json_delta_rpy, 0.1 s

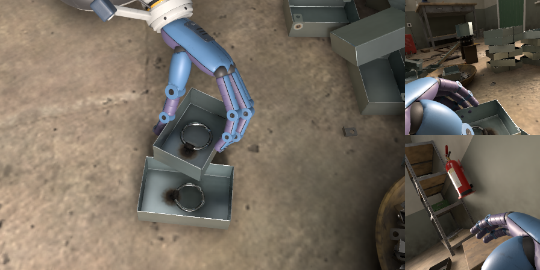R 912 100 358, 27 95 -18, 94 -22 27, 116, tips 15 -27 139, 23 111 142, 6 111 142, -11 111 137. L 303 555 112, 46 42 -78, 47 -86 -19, 79, tips 15 7 144, 23 -87 142, 6 -87 142, -11 -87 138. Camera 513 779 615, -37 -36 -86, -76 65 6

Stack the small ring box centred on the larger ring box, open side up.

{"right": {"position": {"x": 0.1, "y": 0.4, "z": -0.3}}, "left": {"position": {"x": 11.2, "y": 8.7, "z": -3.2}, "rotation": {"roll": -0.3, "pitch": 0.0, "yaw": 1.4}, "grip": 0.54}}
